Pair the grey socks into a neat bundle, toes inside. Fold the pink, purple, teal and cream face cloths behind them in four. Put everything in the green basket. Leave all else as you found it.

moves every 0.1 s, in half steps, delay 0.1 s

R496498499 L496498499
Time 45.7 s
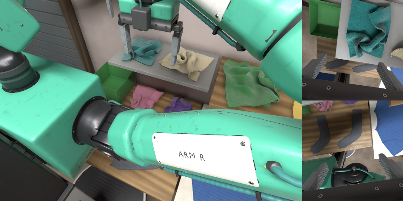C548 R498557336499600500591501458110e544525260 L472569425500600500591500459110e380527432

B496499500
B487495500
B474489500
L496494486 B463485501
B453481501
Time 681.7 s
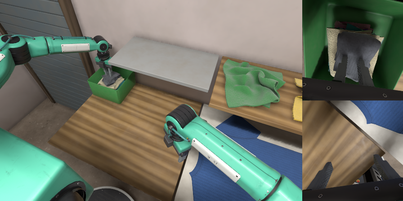C548 R520653320499600501542502409089e576591245 L430668453500600500591500459022e358588400

L497476499
L497476497500500500525
L497472497
L497470497500500500515
L497468497
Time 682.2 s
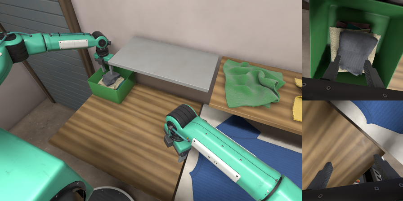C548 R520652320499600501542502409089e576591245 L430661453500600500591500459060e356585399

L498466496500502500511
L498470496
L496474495500500500503
L497480497
L497486499
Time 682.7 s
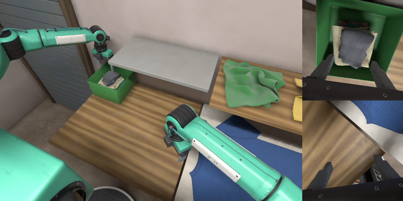C548 R520652320499600501542502409089e576591245 L430653453500600500591500458079e355581399

hold
hold
hold
L494494492500500500504
L490486483500500500513
L481476469e477482497
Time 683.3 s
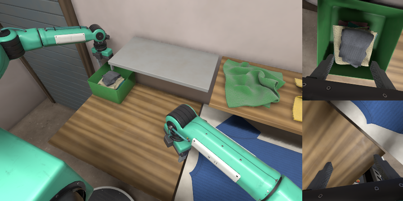C548 R520652320499600501542502409089e576591245 L430652452500600500591500458084e354581399

L472468458500500500513e462474493
L464464446
L461464439500500500504
L459470438
L456478437
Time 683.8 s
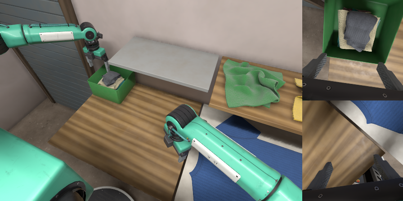C548 R520652320499600502542502409089e576591245 L422644440500600501591500459109e341574396

L455482435e443490482
L454484433e444488479
L452486434e444494477
L451488435e445500476
L448488434e444498473
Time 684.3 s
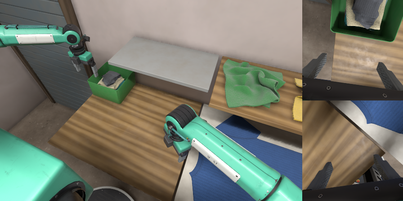C548 R520652320499600501542502409089e576591245 L410640423500600501591500459109e323572390

L448492434
L453494440
L459496448
L471498465
L481498478
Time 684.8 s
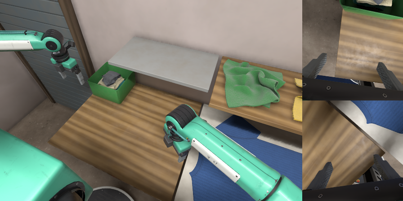C548 R519652320499600501542502409089e576591245 L398638407500600501591500459109e308572382

L491498489
hold
hold
hold
hold
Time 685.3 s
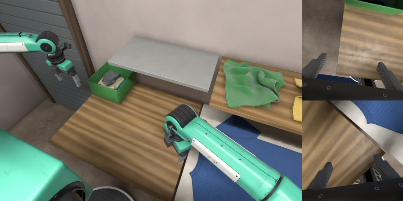C548 R520652320499600501542502409089e576591245 L395638404500600500591500459109e305573381

hold
hold
hold
hold
hold
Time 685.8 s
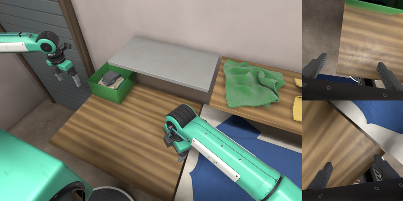C548 R519652320499600501542502409089e576591245 L395638404500600500591500459109e305573381

done
